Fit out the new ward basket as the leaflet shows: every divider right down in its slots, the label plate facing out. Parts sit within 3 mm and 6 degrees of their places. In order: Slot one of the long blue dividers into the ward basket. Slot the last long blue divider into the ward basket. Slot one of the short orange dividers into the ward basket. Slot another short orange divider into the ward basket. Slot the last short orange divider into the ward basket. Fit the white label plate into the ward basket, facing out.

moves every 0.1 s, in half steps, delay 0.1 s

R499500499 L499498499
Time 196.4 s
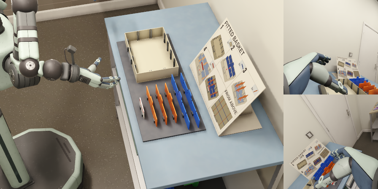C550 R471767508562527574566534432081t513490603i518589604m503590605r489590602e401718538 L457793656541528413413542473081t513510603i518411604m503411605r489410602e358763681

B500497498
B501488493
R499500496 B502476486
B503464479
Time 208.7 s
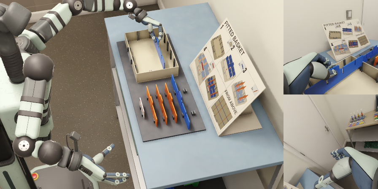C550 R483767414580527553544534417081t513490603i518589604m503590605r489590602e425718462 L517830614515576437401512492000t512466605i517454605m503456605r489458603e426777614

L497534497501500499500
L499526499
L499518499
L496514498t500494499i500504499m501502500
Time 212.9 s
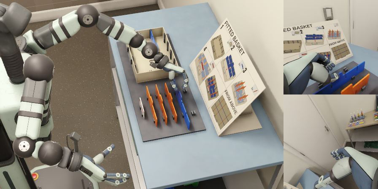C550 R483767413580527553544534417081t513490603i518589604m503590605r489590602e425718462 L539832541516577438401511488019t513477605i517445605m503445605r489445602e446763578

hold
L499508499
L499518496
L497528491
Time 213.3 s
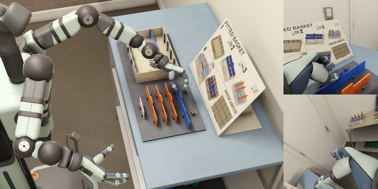C550 R483767413580527553544534417081t513490603i518589604m503590605r489590602e425718462 L539833541516577438401511488019t513477605i517445605m503445605r489445602e446763578

L499534490t500498500i500502500m500501500r500502500
L499530490t500494500i500505500m500504500r500506500
L499522493i500505500
Lt500495500i500506500m500504500r500506500
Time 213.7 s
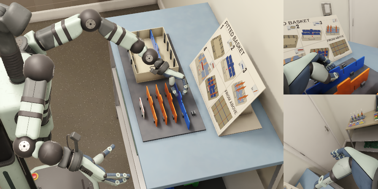C550 R483767413580527553544534417081t513490603i518589604m503590605r489590602e425718462 L539839539516577438401511488014t513473605i517448606m503447605r489448602e448767577

L497502500t500495500i500506500m500505500r500506500
Lt500495500i500506500r500506500
Lt500495500i500506500m500505500r500505500
Lm500505500
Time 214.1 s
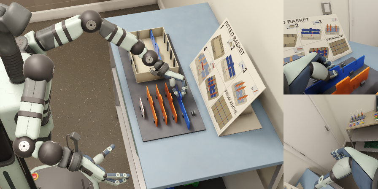C550 R483767413580527553544534417081t513490603i518589604m503590605r489590602e425718462 L539840539516577438401511488003t513468605i518454606m503453605r489455603e449769577

Lt500500499i500501499m500505500
Lt500495498i500505498m500500499r500504499
Lt501490497i500506498
L499496501i500504499
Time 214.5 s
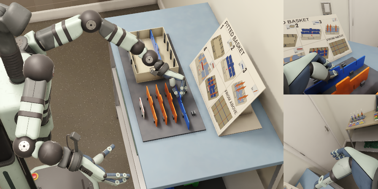C550 R483767413580527553544534417081t513490603i518589604m503590605r489590602e425718462 L539840539516577438401511488000t513469605i518457606m503456605r489459602e449768577

L499482501t500490497i500502499
L499462501
L497434500i499504498
L497412503
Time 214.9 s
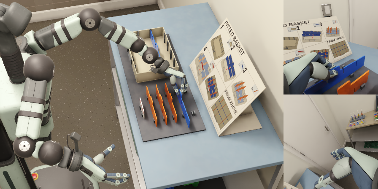C550 R483767413580527553544534417081t513490603i518589604m503590605r489590602e425718462 L540835539516577438401511488000t513468605i518457606m503455604r489459602e448766577

L490408518
L479420536499502499500
L464450564
L451480588497502500500
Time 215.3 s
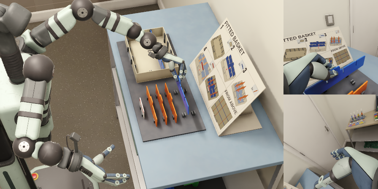C550 R483767413580527553544534417081t513490603i518589604m503590605r489590602e425718462 L537818544517577438401512489000t513469605i517457606m503455604r489459602e442755579

L445496599497502500500
L447498600496502498500
L447498598
L445498596497502500500
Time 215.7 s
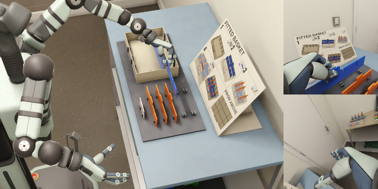C550 R483767414580527553544534417081t513490603i518589604m503590605r489590602e425718462 L526817565516575436401512489000t512469605i517457606m503455604r489459602e433751592

L445496596497502500500i500502499r501502499
L447498598497502500500
L447498598
L447498598499502499500
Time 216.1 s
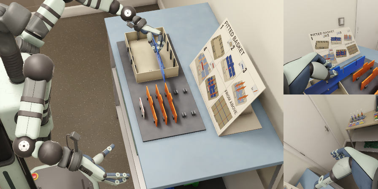C550 R483767413580527553544534417081t513490603i518589604m503590605r489590602e425718462 L515816586516574434401512490000t512469605i518457606m503455604r489459602e423752605

L447496595496502498500
L450498589
L461506570
L475512546
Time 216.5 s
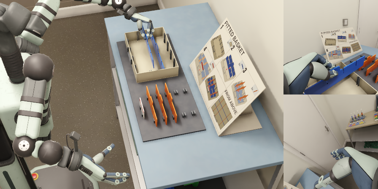C550 R483767414580527553544534417081t513490603i518589604m503590605r489590602e425718462 L505816607516572433401513490000t512469605i518457606m503455604r489459602e414757614

L487512521
L496508504
hold
L499498496499500499500
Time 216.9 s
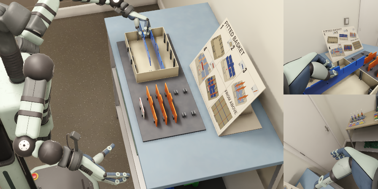C550 R483767414580527553544534417081t513490603i518589604m503590605r489590602e425718462 L503819611515572433401512491000t513469605i518457606m503455604r489459602e412760617

L497498497
hold
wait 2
L499498496
L500498494
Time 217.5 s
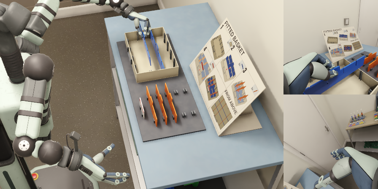C550 R483767414580527553544534417081t513490603i518589604m503590605r489590602e425718462 L502819611516572432401513491000t513469605i518457606m503455604r489459602e412760617

L499498496
hold
hold
L497502500500498503500
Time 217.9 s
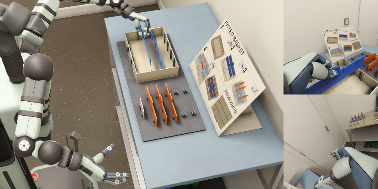C550 R483767414580527553544534417081t513490603i518589604m503590605r489590602e425718462 L503819611516572432401513491000t513469605i518457606m503455604r489459602e412760617

L497506500498496507500
L497508500500496508500
L496510501500496508500
L497518500500498506500
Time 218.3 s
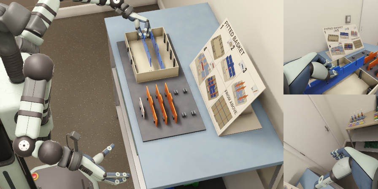C550 R483767414580527553544534417081t513490603i518589604m503590605r489590602e425718462 L502821611514572432401508488000t513469605i518457606m503455604r489459602e413760617

L497526500
L498518504
L497508506
L497510497508500500500t501490497
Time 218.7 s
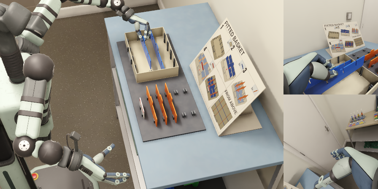C550 R483767414580527553544534417081t513490603i518589604m503590605r489590602e425718462 L502825612513572432401506488000t513469605i518457606m503455604r489459602e414762617

L499516490516500502500
L500510492511500503500
L499504496
hold
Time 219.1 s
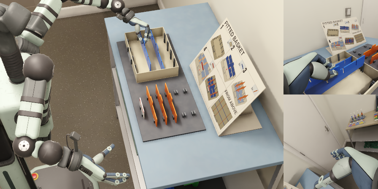C550 R483767413580527553544534417081t513490603i518589604m503590605r489590602e425718462 L502828611512577438401506488000t513468605i518456606m503455604r489459602e415760615

hold
hold
hold
L497506497501500499500
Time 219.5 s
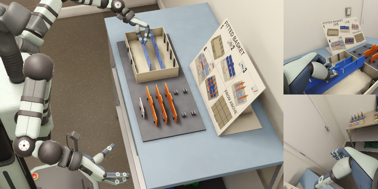C550 R483767414580527553544534417081t513490603i518589604m503590605r489590602e425718462 L502828611512577438401506488000t513468605i518456606m503455604r489459602e416760615

L497516497
L497530500501500499500
L497538500
L497534500501500499500
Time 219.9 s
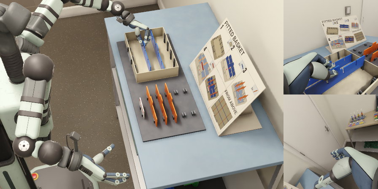C550 R483767414580527553544534417081t513490603i518589604m503590605r489590602e425718462 L502833611512578438401507488000t513468605i518456606m503455604r489459602e416762616

L497526497
L497518497
L499512499t501493498i500502499
Lt500498499i500501500r500501500
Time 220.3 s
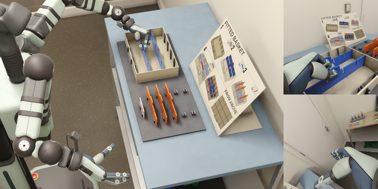C550 R483767414580527553544534417081t513490603i518589604m503590605r489590602e425718462 L502839611513578439401507488000t513468605i518456606m503455604r489459602e418765616

Lt500501500i500499500r500499500
Lm500499500
Lm500498500r500498500
Lt500500499i500497501m500498500
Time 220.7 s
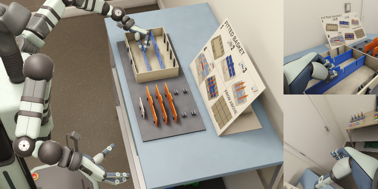C550 R483767414580527553544534417081t513490603i518589604m503590605r489590602e425718462 L502839611513578439401507488002t513470605i518456606m503454604r489458602e418766616

Lt500502499i500494501m500496500r500497500
Lt500506499i500489499m500493500r500492500
Lt500508500i500488499m500490501r500491499
Lt500505500m500493501r500492499
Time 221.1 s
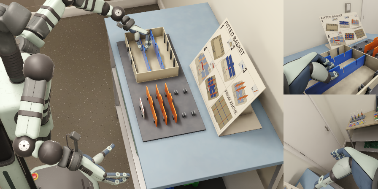C550 R483767414580527553544534417081t513490603i518589604m503590605r489590602e425718462 L502839611513578439401507488012t513474604i517451606m503449604r489453602e418766616

Li500496500m500497501r500493500
L497488497m500501500
L497470497i500501500
L500452486t500499500
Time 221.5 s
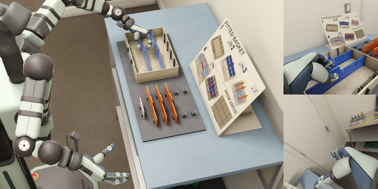C550 R483767414580527553544534417081t513490603i518589604m503590605r489590602e425718462 L502838611513578439401507488021t513477604i518444606m503444605r489445602e418765616

L508438468501500499500
L520446440
L531472413501500499500
L535492398
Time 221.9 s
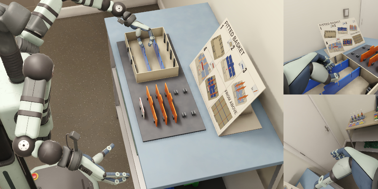C550 R483767414581527553544534417081t513490603i518589604m503590605r489590602e425718462 L505827602513578439401508488019t513476604i518445606m503445605r489444602e417757612

L538498395501500499500
L538498395503500497500
L535498395
L535498395501500499500
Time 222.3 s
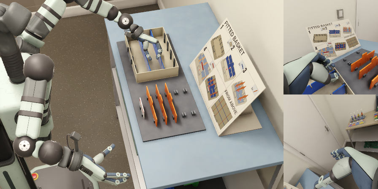C550 R483767414580527553544534417081t513490603i518589604m503590605r489590602e425718462 L514827579514579440401509488019t513476604i518445606m503445605r489444602e425751603

L537498396501500499500
L538496395
L538496395501500499500
L535504400502500496500
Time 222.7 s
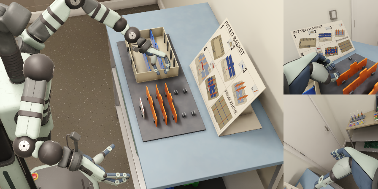C550 R483767413580527553544534417081t513490603i518589604m503590605r489590602e425718462 L522826557515579441401510489019t513476604i518445606m503445605r489444602e433750590

L531516410
L523522431
L515522455
L506516478
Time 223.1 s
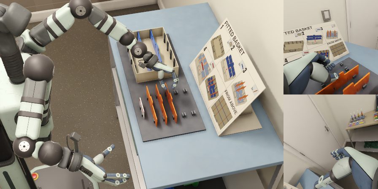C550 R483767413580527553544534417081t513490603i518589604m503590605r489590602e425718462 L528830539516579441401511489019t513476604i518445606m503445605r489444602e440753579

L500506492
hold
hold
hold
hold
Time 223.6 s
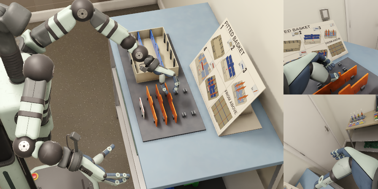C550 R483767413580527553544534417081t513490603i518589604m503590605r489590602e425718462 L529832537516579441401512489019t513476604i518445606m503445605r489444602e442754577

hold
L497498506
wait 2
L499500501
L499506499
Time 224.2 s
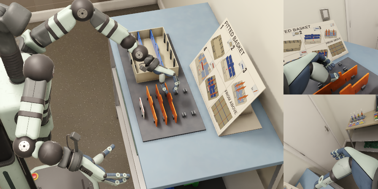C550 R483767413580527553544534417081t513490603i518589604m503590605r489590602e425718462 L529832538516579441401512489019t513476604i518445606m503445605r489444602e442754577

L500516494
L500526492
L502532490t500499500i500503500m500501500r500502500
L500528492501498501500t500496500i500506500m500504500r500505500
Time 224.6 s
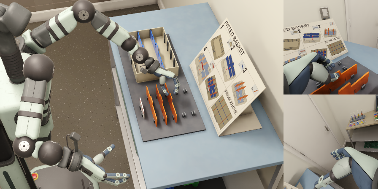C550 R483767413580527553544534417081t513490603i518589604m503590605r489590602e425718462 L529835537516579441401512489019t513476604i518445606m503445605r489444602e444757577

L500520494i500506500m500504500r500505500
L499510496500500500500t499496500i500506500m500505500r500505500
L497502500t499496500i500506500m500505500r500505500
Lt500496500i500506500m500505500r500505500
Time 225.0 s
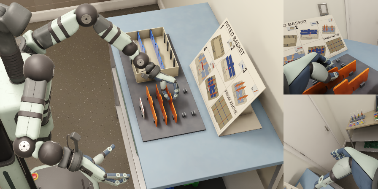C550 R483767413580527553544534417081t513490603i518589604m503590605r489590602e425718462 L530840535516580442401511488010t513472604i518451606m503449605r489449602e446760575

Lt500496500i500506499m500505500r500505500
Lt500495500i500504499m500505500r500505500
Lt500499499m501500500r500505500
Lt501494498i500505499m500500499r500506500
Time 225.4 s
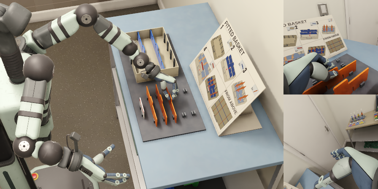C550 R483767413580527553544534417081t513490603i518589604m503590605r489590602e425718462 L530840535516580442401511488001t513469605i518456606m503455605r489455602e446760576

hold
L499496501t501493498i499506498
L497482500t500493498m500501500
L497462500r501503499
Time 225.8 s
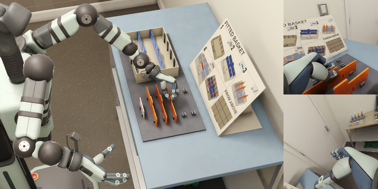C550 R483767413580527553544534417081t513490603i518589604m503590605r489590602e425718462 L530840535516580442401511488001t513469605i518457606m503455604r489460603e445760576

L497432500
L497410503
L494402514500494500500
L488410528499488499500
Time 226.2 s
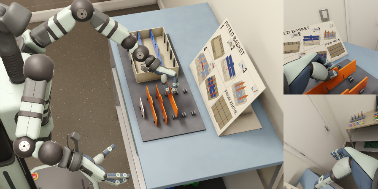C550 R483767413580527553544534417081t513490603i518589604m503590605r489590602e425718462 L530827535516580442401511488000t513469605i517457606m503456604r489461603e441752575

L482442553499478499500
L477478574499468499500
L472496584499462499500
L471500586500462497500
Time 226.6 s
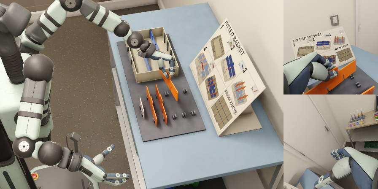C550 R483767413580527553544534417081t513490603i518589604m503590605r489590602e425718462 L527815546526579444405512473000t513469605i517457606m503456604r489461603e432742578

L472500584500462497500e474480508
L472500584500462497500e479482504
L472500581499462499500
L474500583499462499500
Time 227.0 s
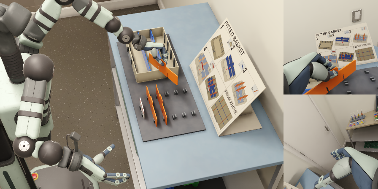C550 R483767413580527553544534417081t513490603i518589604m503590605r489590602e425718462 L522815564542578454416513447000t513469605i517457606m503456604r489461603e426737581

L474500583500462497500
L474498583500462497500
L472500581499462499500
L474500583499462499500
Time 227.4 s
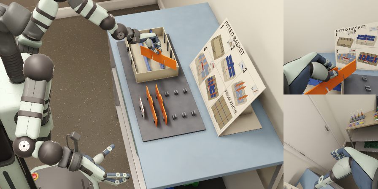C550 R483767413580527553544534417081t513490603i518589604m503590605r489590602e425718462 L518815583555577467435514425000t513469605i517457606m503456604r489461603e423734582

L475500581500462497500
L475498581500462497500
L475500581500462497500
L475500581499462499500
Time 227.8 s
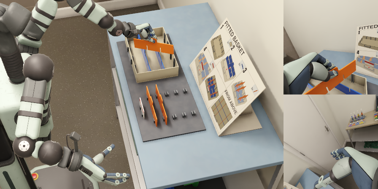C550 R483767413580527553544534417081t513490603i518589604m503590605r489590602e425718462 L513815601563576484459515410000t513469605i517457606m503456604r489461603e422734583

L475500581499462499500
L475498581500462497500
L475500581500462497500
L475500579500464497500
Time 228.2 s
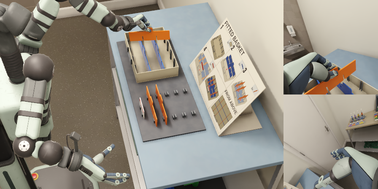C550 R483767413580527553544534417081t513490603i518589604m503590605r489590602e425718462 L508815619566575501486514402000t513469605i517457606m503456604r489461603e424736584

L480508563500474500500
L486516544500484500500
L492516524
L496510507
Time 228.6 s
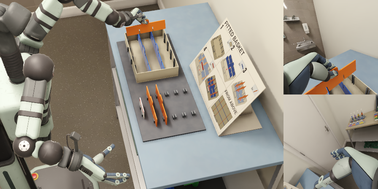C550 R483767414580527553544534417081t513490603i518589604m503590605r489590602e425718462 L504817634565574515506514401000t513469605i517457606m503456604r489461603e426740586

Li500504499
L497500497
hold
L499500499
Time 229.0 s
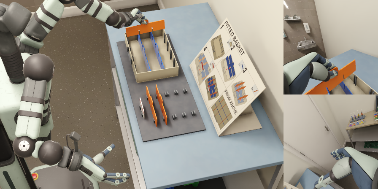C550 R483767413580527553544534417081t513490603i518589604m503590605r489590602e425718462 L504818635565574515507514401000t513469605i518456606m503456604r489461603e427740587

hold
hold
L499498499
L499498496
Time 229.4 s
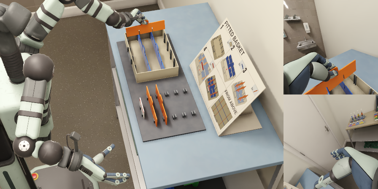C550 R483767413580527553544534417081t513490603i518589604m503590605r489590602e425718462 L504819635565574515507514401000t513469605i518456606m503456604r489461603e427741587

hold
hold
hold
L501508499501496501500
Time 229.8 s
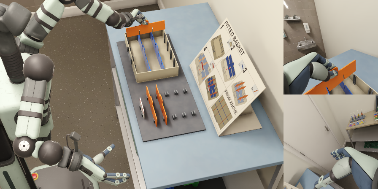C550 R483767413580527553544534417081t513490603i518589604m503590605r489590602e425718462 L504819634565574515506514401000t513469605i518456606m503456604r489461603e427741587

L504518499506494503500
L504524499504494502500
L499526499
L493518498500500500500
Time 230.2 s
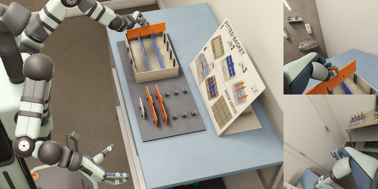C550 R483767413580527553544534417081t513490603i518589604m503590605r489590602e425718462 L505822634564575519509517402000t513469605i518456606m503456604r489461603e431744585

L489508497
L496508498497500508500
L507512502497500517500
L507510502497500514500
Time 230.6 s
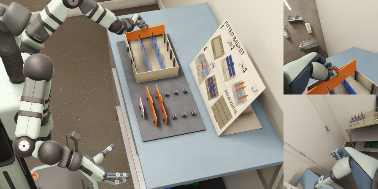C550 R483767414580527553544534417081t513490603i518589604m503590605r489590602e425718462 L504826634562576518509516402000t513469605i518456606m503456604r489461603e432745585

hold
L497498500
hold
hold
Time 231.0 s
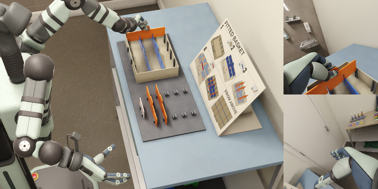C550 R483767413580527553544534417081t513490603i518589604m503590605r489590602e425718462 L505827634557580517508515402000t513469605i518456606m503456604r489461603e433746585

hold
L500508500
L500520500
L499532499501500501500
